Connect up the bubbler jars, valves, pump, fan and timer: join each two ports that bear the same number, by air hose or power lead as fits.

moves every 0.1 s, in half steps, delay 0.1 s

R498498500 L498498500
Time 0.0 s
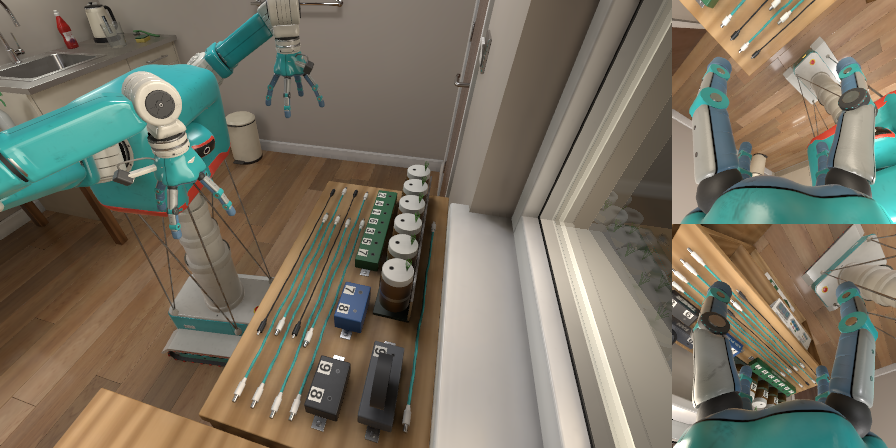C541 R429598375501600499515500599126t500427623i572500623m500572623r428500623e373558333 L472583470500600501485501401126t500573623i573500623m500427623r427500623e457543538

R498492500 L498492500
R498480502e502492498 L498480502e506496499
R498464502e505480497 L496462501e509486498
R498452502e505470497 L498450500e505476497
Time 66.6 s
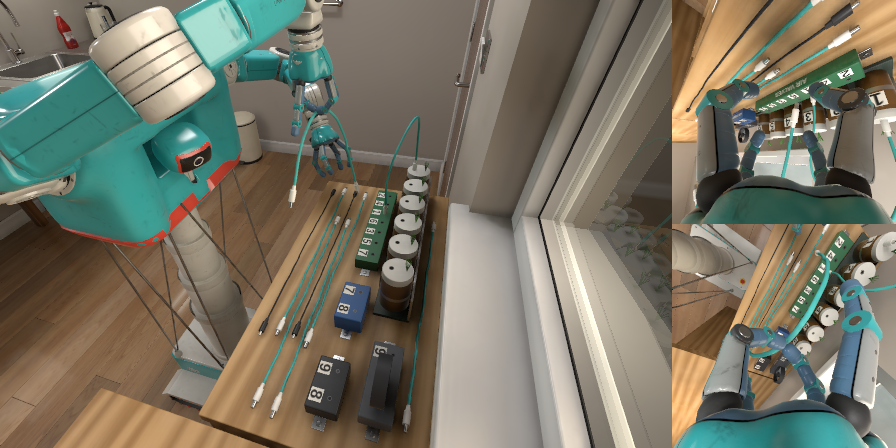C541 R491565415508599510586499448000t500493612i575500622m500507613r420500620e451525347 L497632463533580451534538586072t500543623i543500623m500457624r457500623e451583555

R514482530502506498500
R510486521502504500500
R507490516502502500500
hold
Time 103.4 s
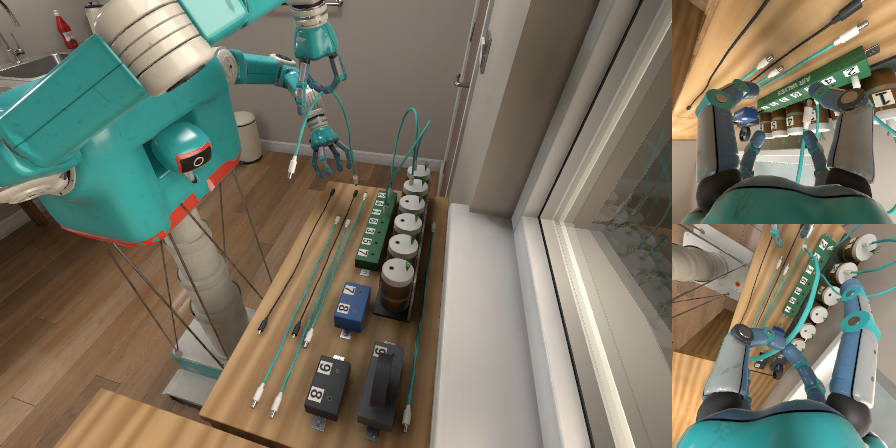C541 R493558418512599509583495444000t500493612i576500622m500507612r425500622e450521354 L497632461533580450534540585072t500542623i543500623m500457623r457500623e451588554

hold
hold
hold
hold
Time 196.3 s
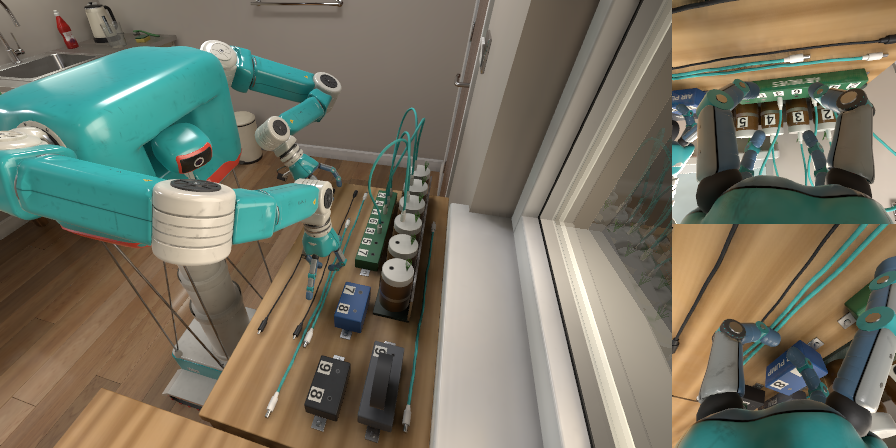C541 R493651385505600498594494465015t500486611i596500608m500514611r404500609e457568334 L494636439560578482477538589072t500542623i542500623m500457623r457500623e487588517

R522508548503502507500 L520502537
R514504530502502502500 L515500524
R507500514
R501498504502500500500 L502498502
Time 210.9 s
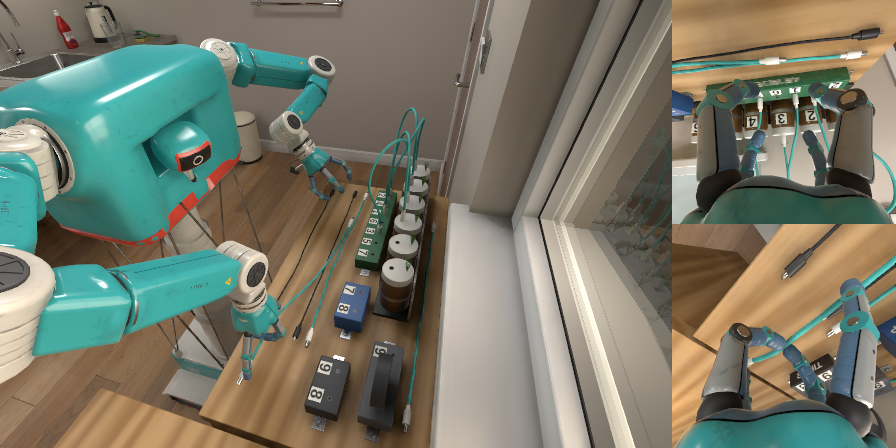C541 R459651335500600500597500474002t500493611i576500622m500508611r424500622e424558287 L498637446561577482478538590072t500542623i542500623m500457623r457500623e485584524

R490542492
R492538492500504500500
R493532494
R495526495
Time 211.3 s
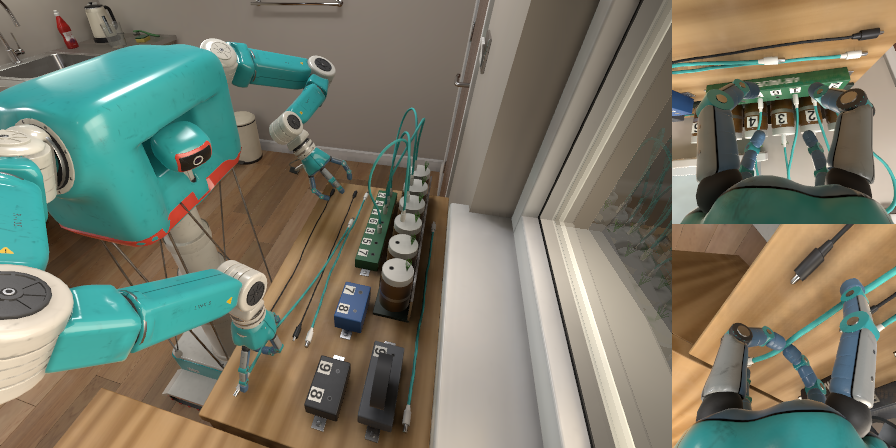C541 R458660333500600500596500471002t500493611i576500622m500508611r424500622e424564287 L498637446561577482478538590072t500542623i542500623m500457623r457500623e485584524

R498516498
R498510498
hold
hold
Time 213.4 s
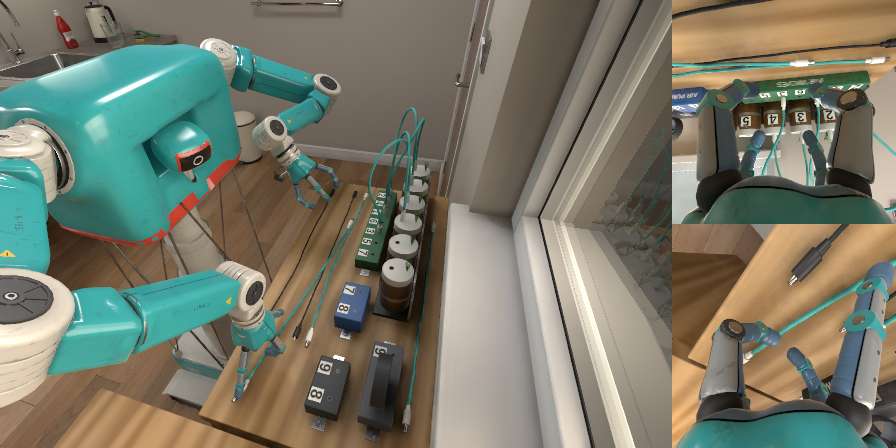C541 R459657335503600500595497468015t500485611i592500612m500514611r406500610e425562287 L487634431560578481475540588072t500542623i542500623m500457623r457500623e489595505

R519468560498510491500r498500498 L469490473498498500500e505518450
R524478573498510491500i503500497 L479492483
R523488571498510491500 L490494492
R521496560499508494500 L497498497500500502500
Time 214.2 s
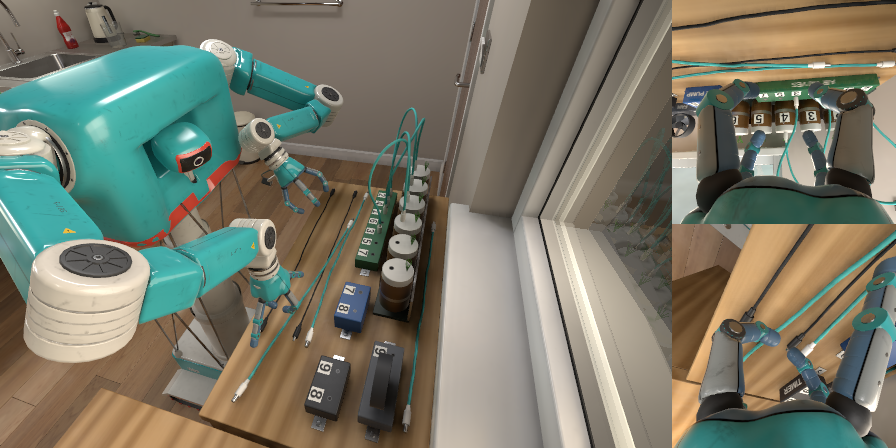C541 R466653355511599496590489459015t500486611i596500609m500514611r404500609e438566298 L482633427559578481474541587072t500542623i542500623m500457623r457500623e490597497

hold
hold
R500506500500504500500
R500516498500506500500
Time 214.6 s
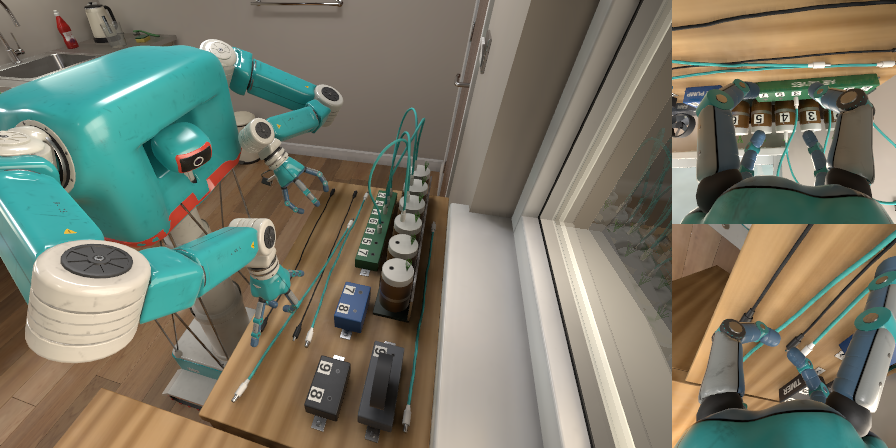C541 R466654355512599496590488457015t500486611i596500608m500514611r404500609e438566298 L482633427559578481474541587072t500542623i542500623m500457623r457500623e490597497

R503526497500510500500
R503532495500514500500
R503534495500514500500e504522509
R503532497500510500500
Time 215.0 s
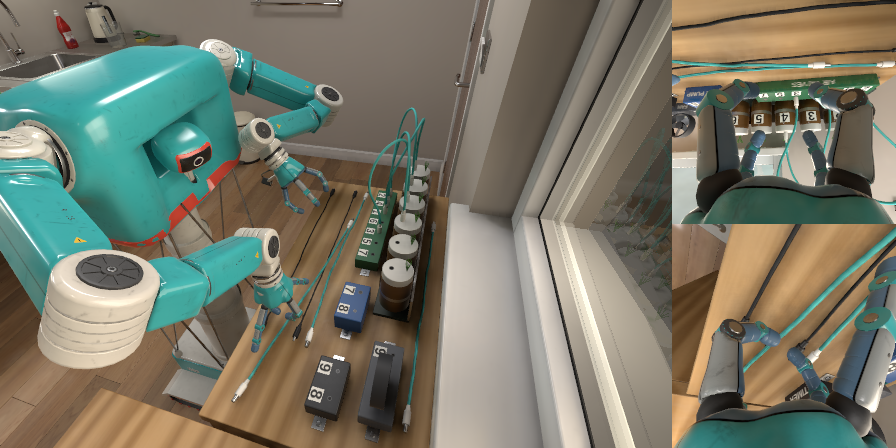C541 R467661354511599495586488450015t500486611i596500608m500514611r404500609e438571299 L482633427559578481474541587072t500542623i542500623m500457623r457500623e490597497

R502526498500506500500
R500520500
R500512500
R500506500
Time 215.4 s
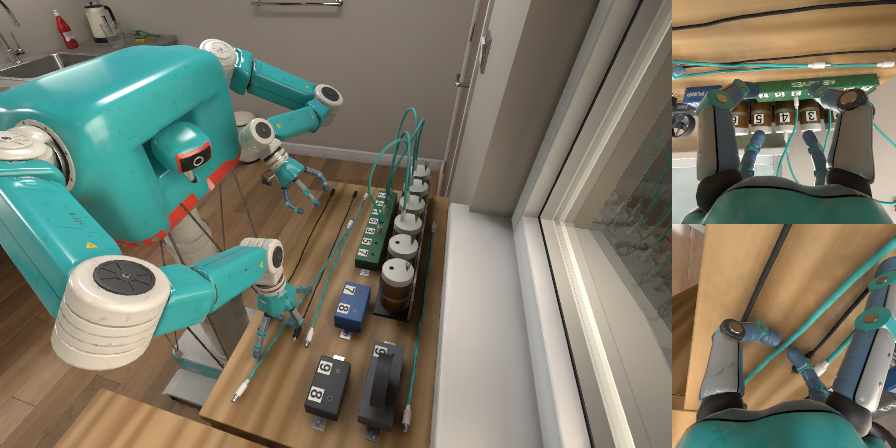C541 R468665354511599495584488447014t500486611i596500608m500513611r404500609e438574301 L482633427559578481474541587072t500542623i542500623m500457623r457500623e490597497

R500506500
hold
Rm500503502
hold
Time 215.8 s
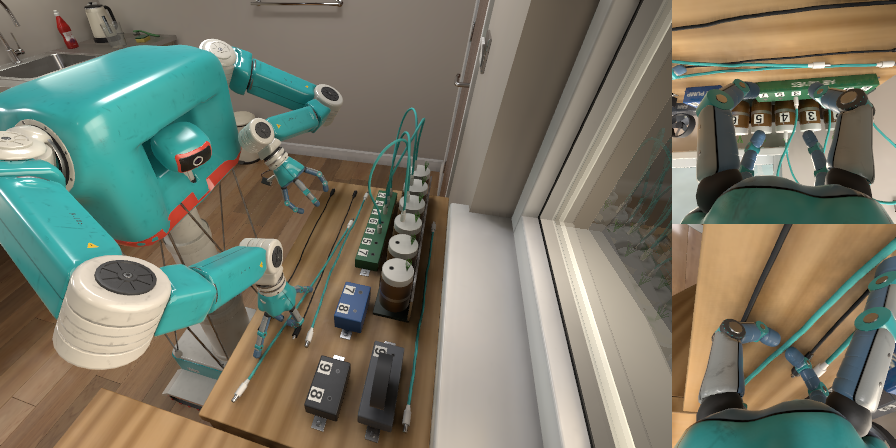C541 R468666354511599495584488447013t500486611i596500608m500511609r404500609e438575301 L482633427559578481474541587072t500542623i542500623m500457623r457500623e490597497

Rm500504503
Rt500504500m500499502
Rt500505500m500498502
Rt500505500m500497501
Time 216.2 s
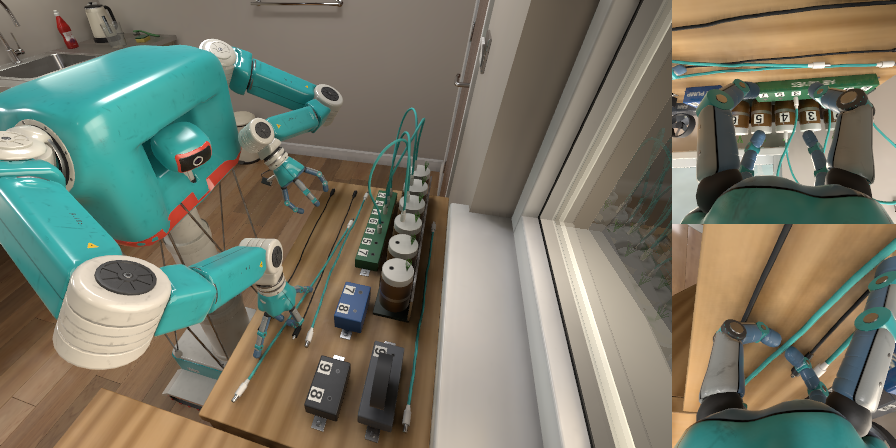C541 R468666354511599495584488447007t500489611i596500608m500510610r404500609e438575301 L482633427559578481474541587072t500542623i542500623m500457623r457500623e490597497

Rt500505500m500497501
Rt500504501m500496501
Rt500504501m500496501
Rt500505500m500501500
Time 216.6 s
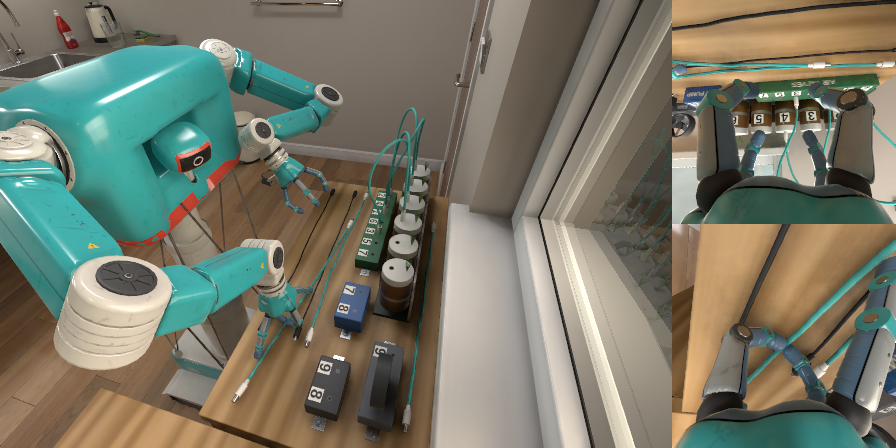C541 R468666354511599495584488447001t500493612i596500608m500508611r404500609e438575301 L482633427559578481474541587072t500542623i542500623m500457623r457500623e490597497

Rt500502499m500497499
Rt500504496i497500503m500492495r502500502
Rt500506494i495500504m500488492r505500504
R498502498t500507494i495500504m500488492
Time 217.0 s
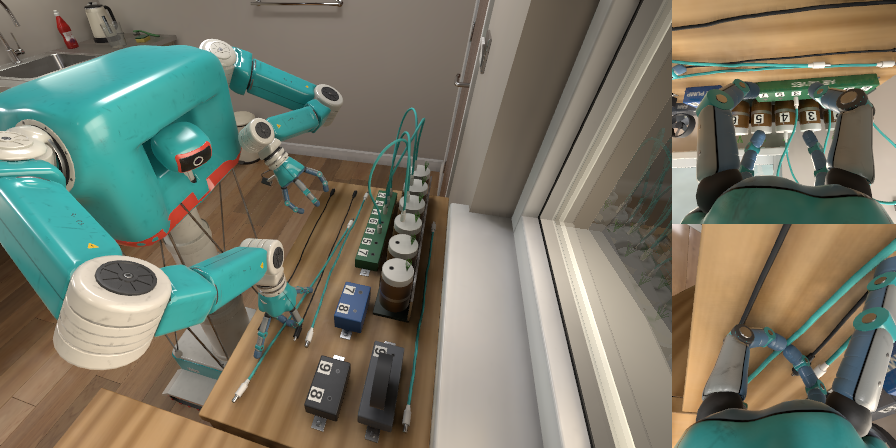C541 R468666354511599495584488447001t500494611i594500610m500508611r406500610e438575301 L482633427559578481474541587072t500542623i542500623m500457623r457500623e490597497

Ri495500504r505500504
Ri495500504r505500504
R498500498i495500504
R498496498i495500504r505500504
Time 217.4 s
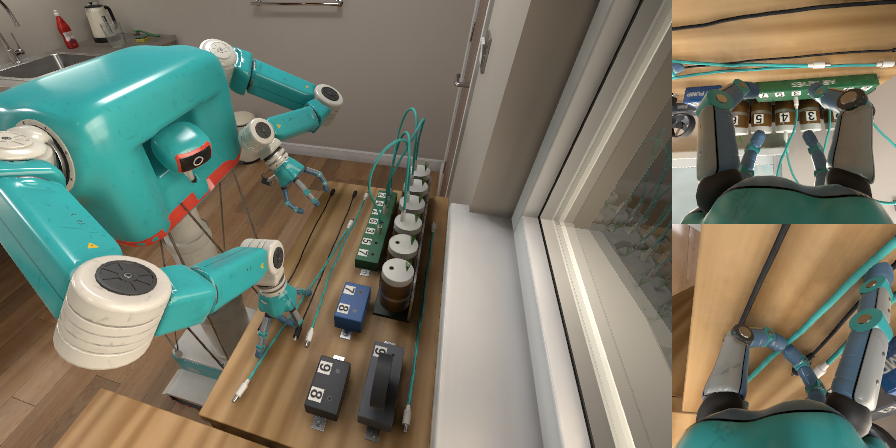C541 R468666354511599495584488447001t500494611i590500613m500508611r408500612e438575301 L482633427559578481474541587072t500542623i542500623m500457623r457500623e490597497

R498490500i494500504r505500504
R498480500t500508494i494500504r505500504
R500470500r506500504
R500464500i496500502
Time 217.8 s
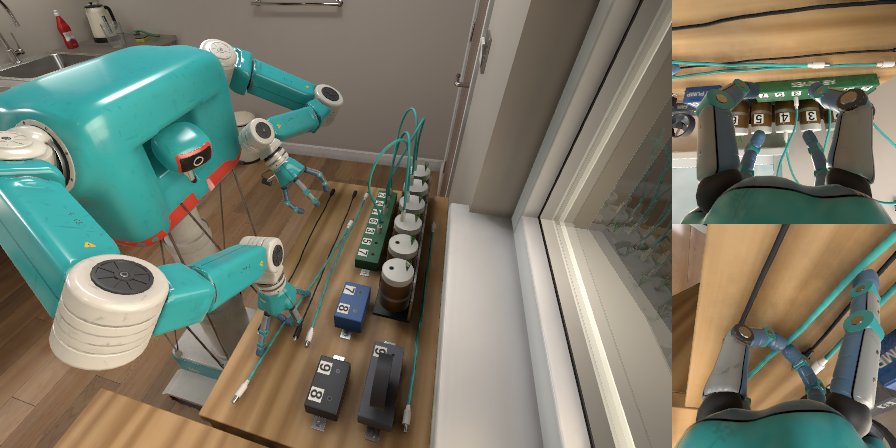C541 R468662353511599495584488447000t500494612i584500618m500508611r413500616e438573300 L482633427559578481474541587072t500542623i542500623m500457623r457500623e490597497

R500468500
R498476500i497500502r503500502
R498486502i496500502r504500502
hold
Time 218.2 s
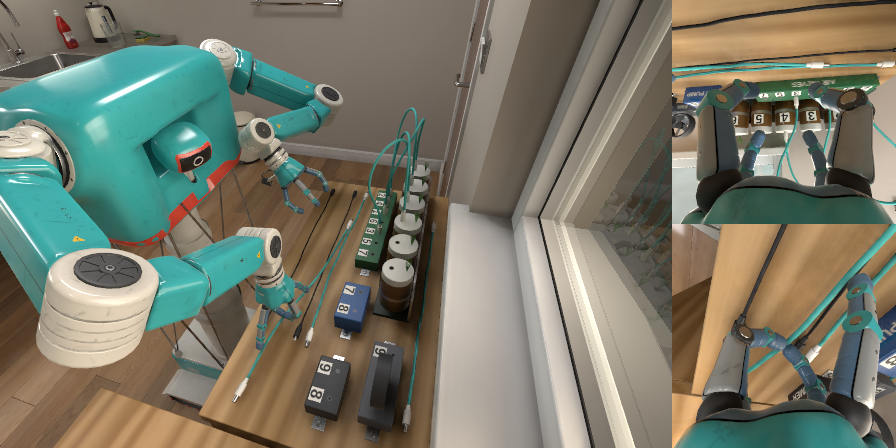C541 R468658353511599495584488447000t500494612i580500620m500508611r418500619e438570299 L482633427559578481474541587072t500542623i542500623m500457623r457500623e490597497

Ri498500501
R500498500i498500501r503500501
Rr503500501
Rr504500502
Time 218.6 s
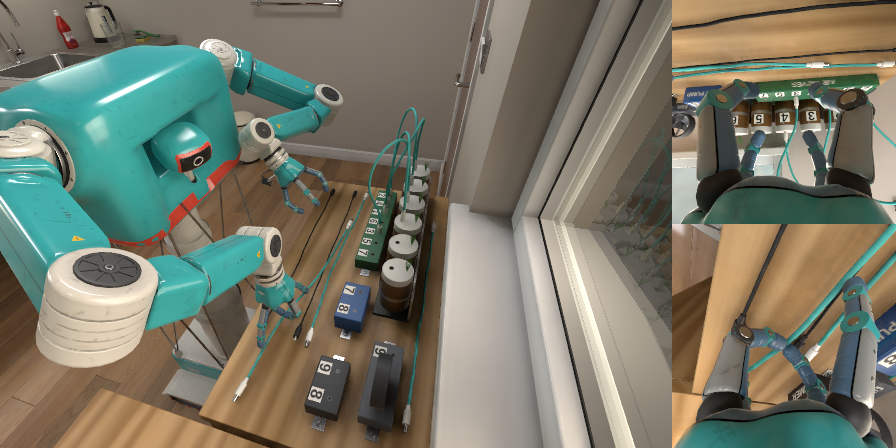C541 R468658353511599495584488447000t500494612i577500621m500508611r422500620e438570299 L482633427559578481474541587072t500542623i542500623m500457623r457500623e490597497

hold
hold
hold
hold
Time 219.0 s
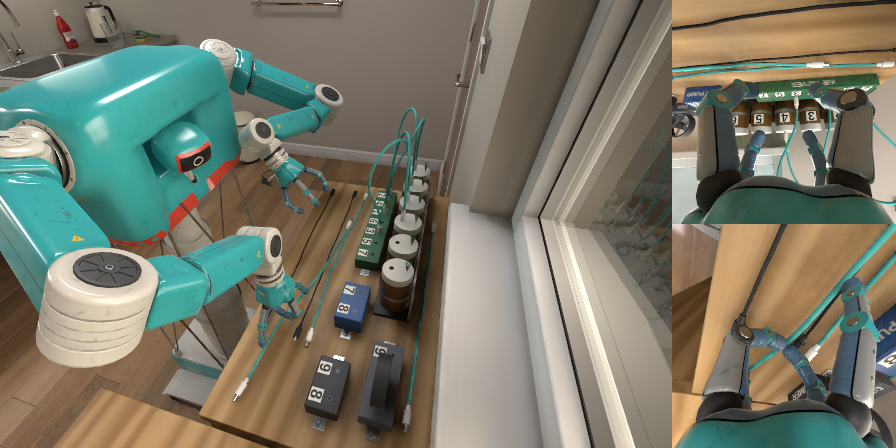C541 R468658353511599495584488447000t500494612i577500622m500508611r424500622e438570299 L482633427559578481474541587072t500542623i542500623m500457623r457500623e490597497

hold
hold
hold
R500490500r501500500
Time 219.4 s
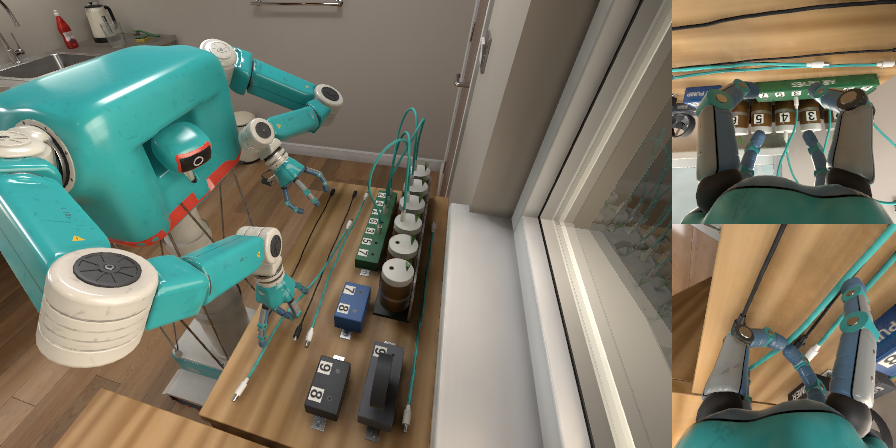C541 R468658353511599495584488447000t500494612i577500622m500508611r424500622e438570299 L482633427559578481474541587072t500542623i542500623m500457623r457500623e490597497

R500482500 L500500500
R498470500
R498462502 L498498500
R500452500e500464498
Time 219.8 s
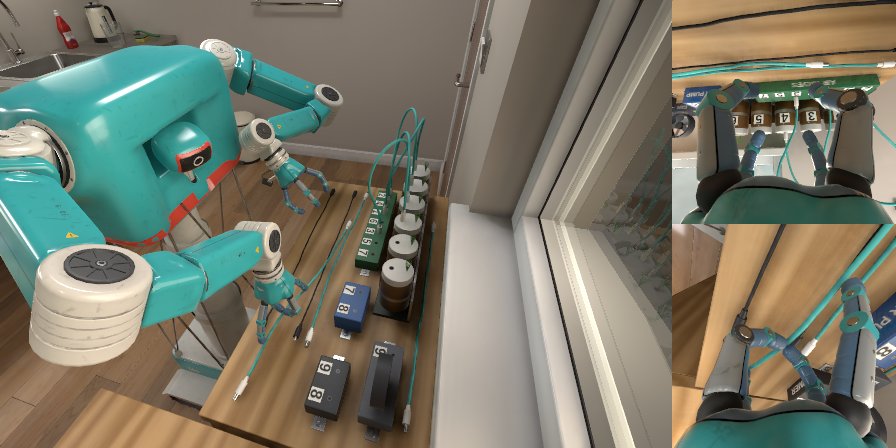C541 R468652353511599495584488447000t500494612i577500622m500508611r425500622e437566298 L482633427559578481474541587072t500542623i542500623m500457623r457500623e489597497

R500444500
R500432500
R500422500
R500412500
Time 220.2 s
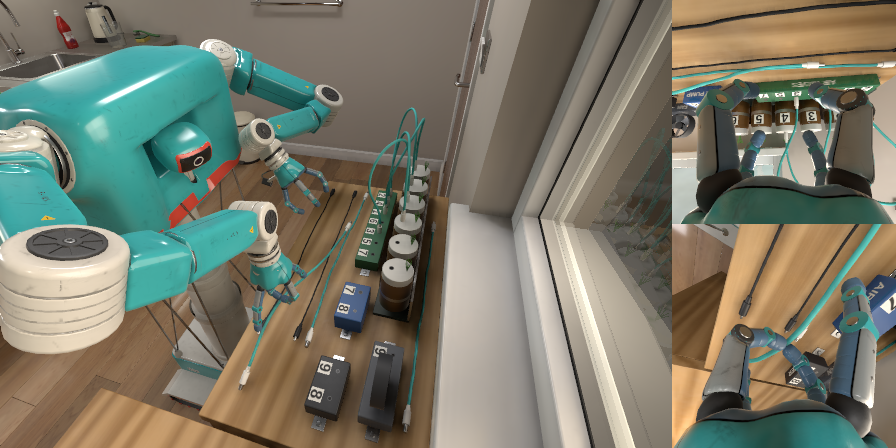C541 R468639353511599495584488447000t500494612i577500622m500508611r425500622e436556296 L482633426559578481474541587072t500542623i542500623m500457623r457500623e490597497

R500402500
R500394500e481434494
R502392502e480432498
R503394507e483440502
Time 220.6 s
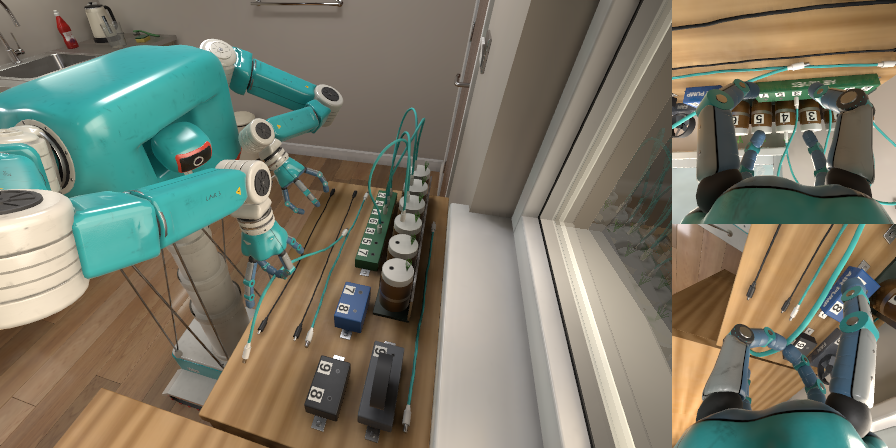C541 R468617354511599495584488447000t500494612i577500622m500508611r425500622e432543295 L482633426559578481474541587072t500542623i542500623m500457623r457500623e490597497

R506398512502502502500e486446507
R510400519e493450513
R511404525502500502500e501454523
R515406534501500504500
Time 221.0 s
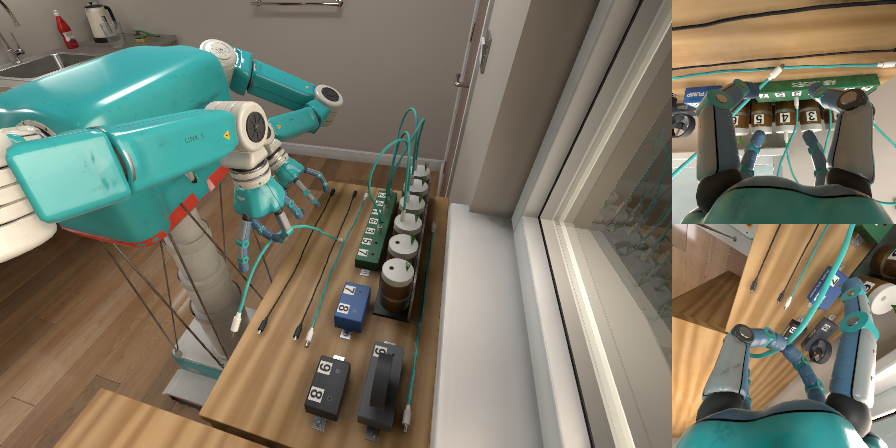C541 R470596357510599496584489447000t500494612i577500622m500508611r425500622e430532298 L482633426559578481474541587072t500542623i542500623m500457623r457500623e490597497

R519412541503500505500
R522416548503500505500
R525420553503500505500
R526426559503500505500
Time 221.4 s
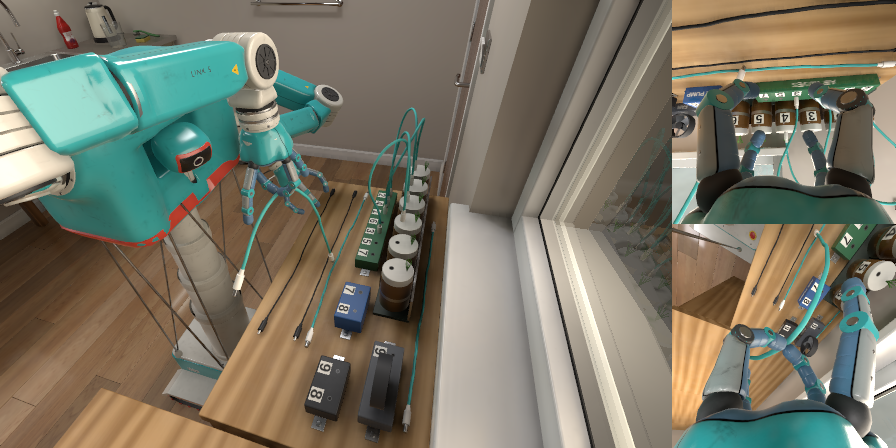C541 R475578367506600498584494447000t500494612i577500622m500508611r425500622e434524307 L482633426559578481474541587072t500542623i542500623m500457623r457500623e490597497

R527432563503500505500
R527440561503500507500
R527448555503502505500
R522456548503502505500 L495496495
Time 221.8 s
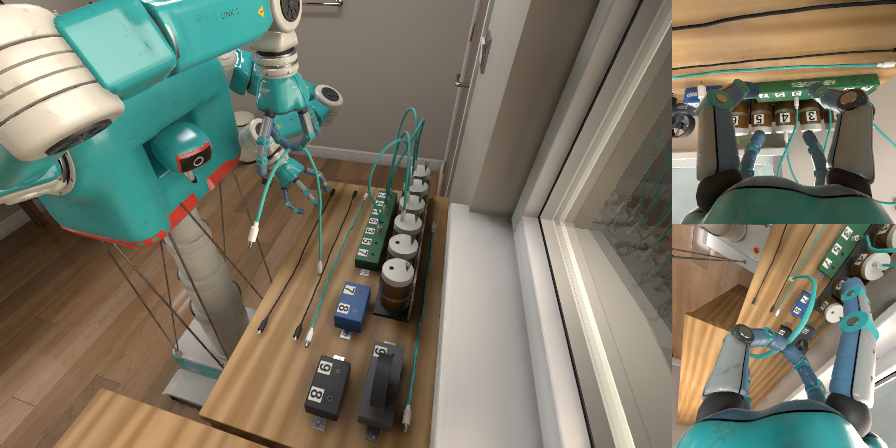C541 R481566380502600500584498446000t500494612i577500622m500508611r425500622e441520320 L482633427559578481474541587072t500542623i542500623m500457623r457500623e490597497

R517462541503500503500e514484548 L490494488
R515468534502500502500 L486494478
R510474527 L485494476
R508480520502500500500 L485494476
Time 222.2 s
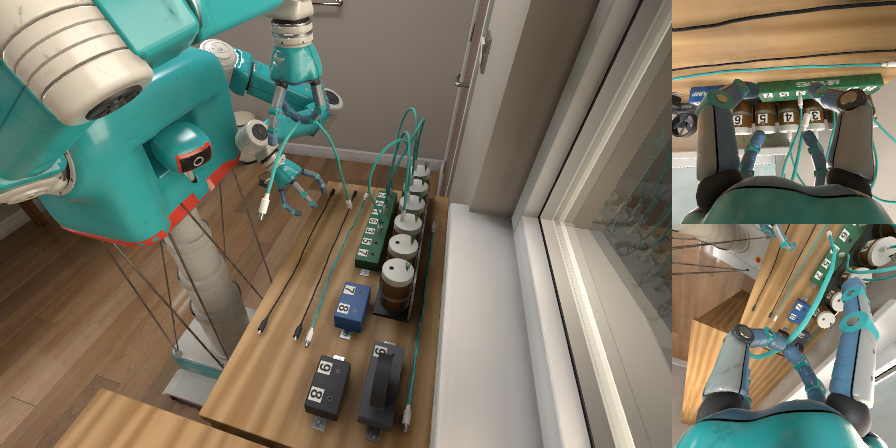C541 R484559388499600501584501446000t500494612i577500622m500508611r425500622e443517329 L480633423559578481474541587072t500542623i542500623m500457623r457500623e489599491

R505484513 L488494481
L492496490
R499496504
R498498502500500500500
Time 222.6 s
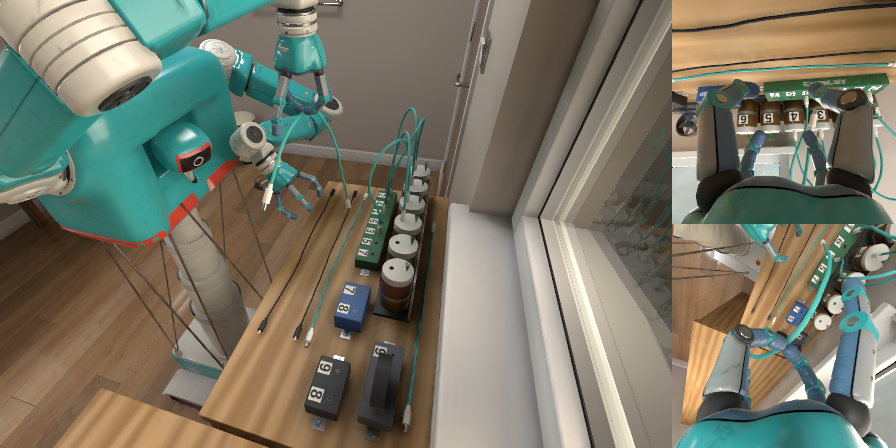C541 R485557389499600502584502446000t500494612i577500622m500508611r425500622e444517331 L478632420559578481474541587072t500542623i542500623m500457623r457500623e489600487

hold
hold
hold
hold
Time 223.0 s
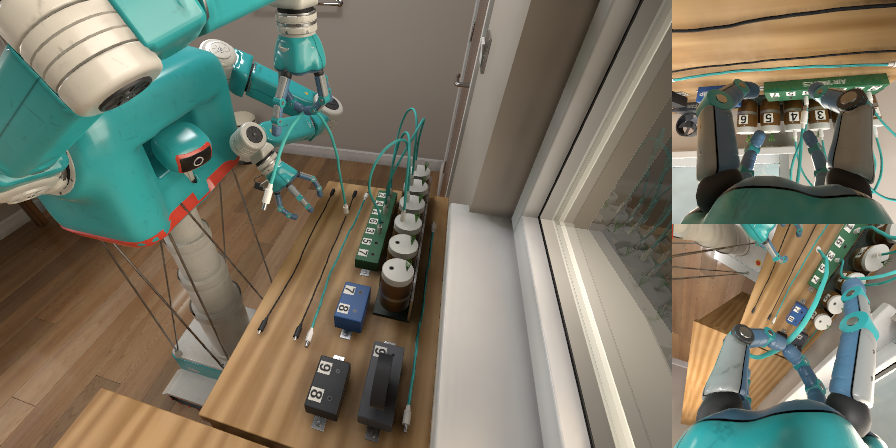C541 R485557389499600502584502446000t500494612i577500622m500508611r425500622e444517331 L478632420559578481474541587072t500542623i542500623m500457623r457500623e489600487

hold
hold
hold
hold
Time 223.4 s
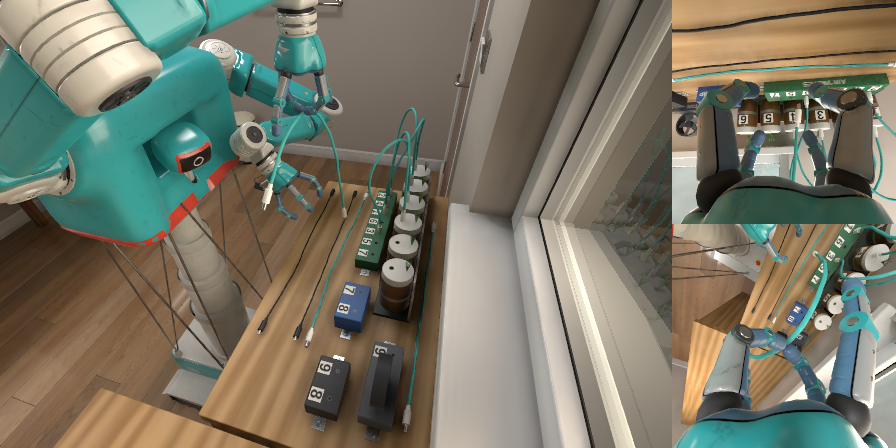C541 R485557389499600502584502446000t500494612i577500622m500508611r425500622e444517331 L478632420559578481474541587072t500542623i542500623m500457623r457500623e489600487

hold
hold
hold
hold
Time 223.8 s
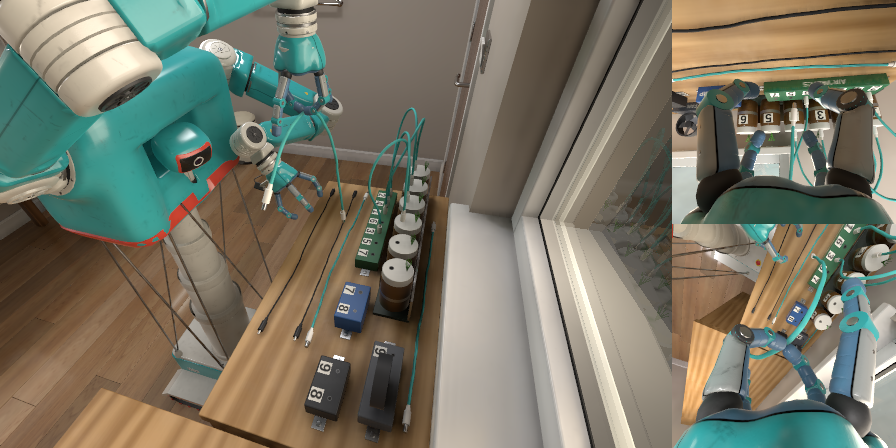C541 R485557389499600502584502446000t500494612i577500622m500508611r425500622e444517331 L478632420559578481474541587072t500542623i542500623m500457623r457500623e489600487

hold
hold
hold
hold
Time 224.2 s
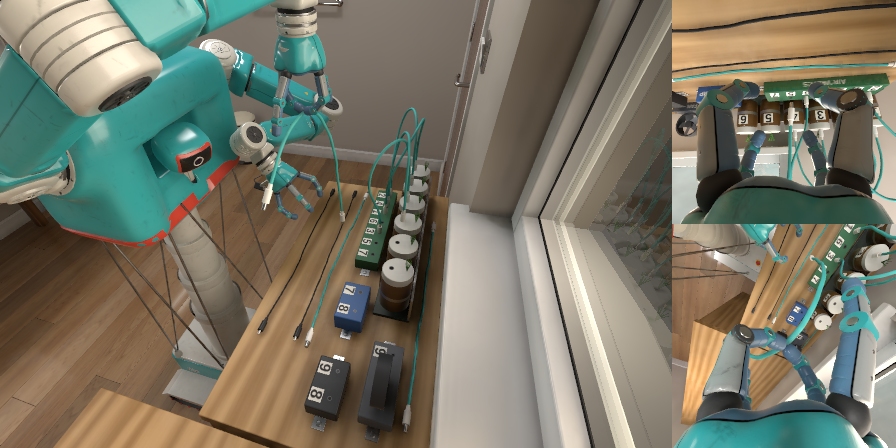C541 R485557389499600502584502446000t500494612i577500622m500508611r425500622e444517331 L478632420559578481474541587072t500542623i542500623m500457623r457500623e489600487

hold
hold
hold
hold
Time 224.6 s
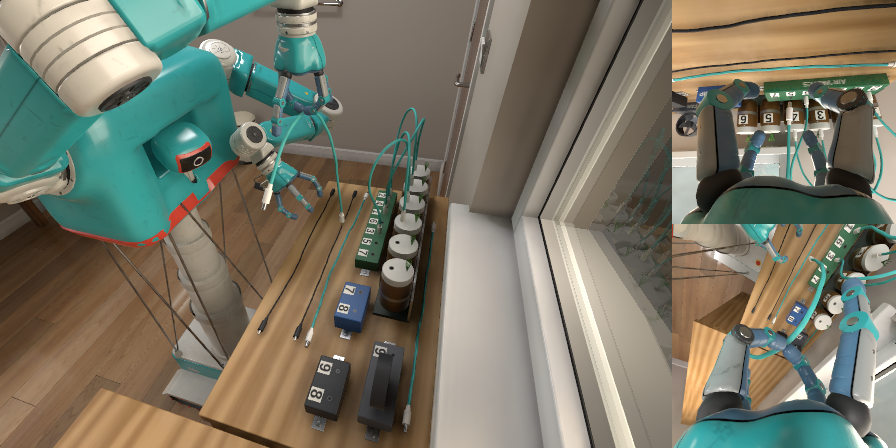C541 R485557389499600502584502446000t500494612i577500622m500508611r425500622e444517331 L478632420559578481474541587072t500542623i542500623m500457623r457500623e489600487

hold
hold
hold
hold
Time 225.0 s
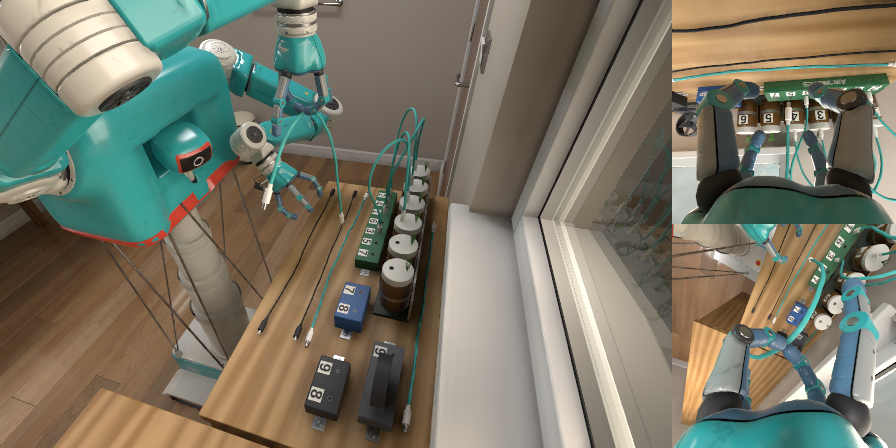C541 R485557389499600502584502446000t500494612i577500622m500508611r425500622e444517331 L478632420559578481474541587072t500542623i542500623m500457623r457500623e489600487

L509500498500500498500t500498500i498500500m500502500r502500500
L521506497t500490500i490500500m500510500r510500500
L536512496502500498500t500488500i488500500m500512500r512500500
L544514494t500488500i488500500m500512500r512500500
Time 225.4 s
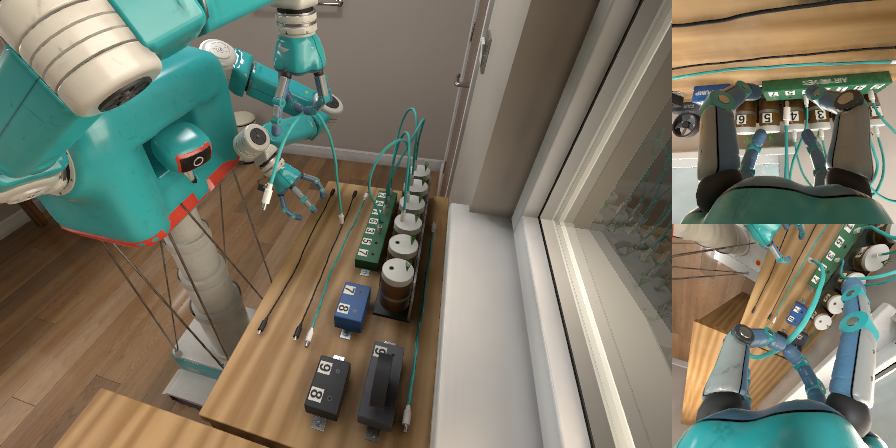C541 R485557389499600502584502446000t500494612i577500622m500508611r425500622e444517331 L483634419560578482474540588057t500534624i535500623m500464624r464500623e490599489

L549514491502500498500t500494500i494500500m500506500r505500500
L550512487t500496500i495500500m500505500r505500500
L549510484t500494498i491500497m500509497r509500498
L545508483t500499500i498500500m500503500r503500500e507486504
